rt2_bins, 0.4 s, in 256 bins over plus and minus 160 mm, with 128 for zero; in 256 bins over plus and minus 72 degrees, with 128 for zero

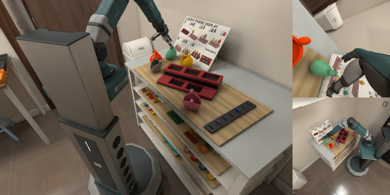R 725 -114 939, 22 -48 -85, 89 46 -2, 96, tips 15 -12 123, 21 105 124, 4 105 126. Base. Camera -439 -507 1440, 67 38 -63, 42 -90 -9

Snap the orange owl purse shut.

0 78 170 150 146 134 117 0 128 128 128 128 128 128 128 128 128 128 128 128
